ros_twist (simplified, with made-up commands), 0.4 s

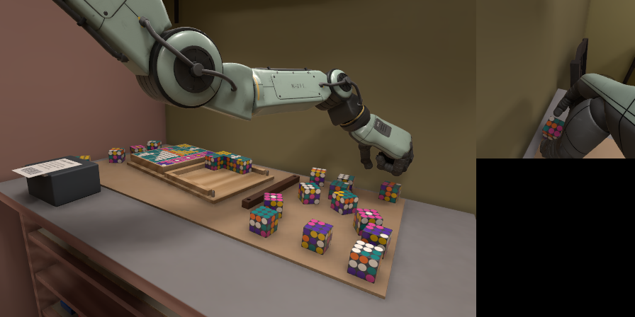R 678 -565 91, 53 -15 -83, -28 -96 -1, 30, tips 20 22 149, 20 90 150, 8 52 89, -13 48 80. Base. Camera -70 -377 296, 93 23 -28, 25 -97 4

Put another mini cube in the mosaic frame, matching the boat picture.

twist: {linear: {x: -0.006, y: -0.060, z: -0.044}, angular: {x: -0.01, y: -0.06, z: -0.36}}
gripper: {position: 0.030}
thumb: {thumb_x: 0.000, thumb_y: 0.000, thumb_z: 0.000}
index: {index_x: 0.000, index_y: 0.000, index_z: 0.000}
middle: {middle_x: 0.000, middle_y: 0.000, middle_z: 0.000}
ring: {ring_x: 0.000, ring_y: 0.000, ring_z: 0.000}
cmd_vel: {linear: {x: 0.000, y: 0.000}, angular: {z: 0.000}}
